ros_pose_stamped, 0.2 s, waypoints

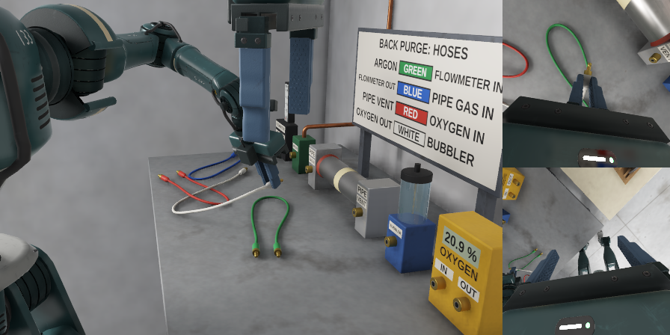R 483 -2 1202, 0 0 -100, 0 -100 0, 110. L 302 486 953, 16 39 -91, 93 -38 0, 12. Base. Camera 618 -410 1288, -36 88 -31, 93 37 0
right_pose: {position: {x: 0.4825, y: -0.0019, z: 1.2016}, orientation: {x: 1.000, y: 0.000, z: 0.000, w: 0.000}}
right_gripper: {position: 0.1100}
left_pose: {position: {x: 0.3018, y: 0.4856, z: 0.9529}, orientation: {x: -0.811, y: -0.544, z: -0.180, w: 0.122}}
left_gripper: {position: 0.0122}
base: {forward: 0.0000, left: 0.0000, turn_left: 0.000}

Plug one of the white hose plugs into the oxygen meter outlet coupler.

right_pose: {position: {x: 0.4826, y: -0.0020, z: 1.2015}, orientation: {x: 1.000, y: 0.000, z: 0.000, w: 0.000}}
left_pose: {position: {x: 0.3374, y: 0.4422, z: 0.9527}, orientation: {x: -0.827, y: -0.520, z: -0.182, w: 0.112}}
left_gripper: {position: 0.0000}
